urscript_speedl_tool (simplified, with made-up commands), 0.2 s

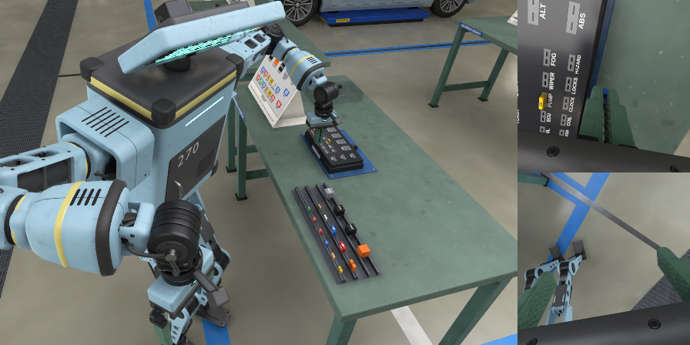R -102 620 361, 0 100 0, -47 0 -88, 110. L 270 850 1243, 0 100 0, -96 0 -27, 4. Base. Camera 952, 2 64 77, 100 -4 0

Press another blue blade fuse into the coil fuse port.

right: speedl(in_tool([0.000, 0.000, 0.000, 0.00, 0.00, 0.00]), a=5)
right: rq_move(0)
left: speedl(in_tool([-0.193, -0.118, 0.020, 0.00, 0.00, 0.00]), a=5)
left: rq_move(255)
set_base([0.000, 0.000, 0.00])
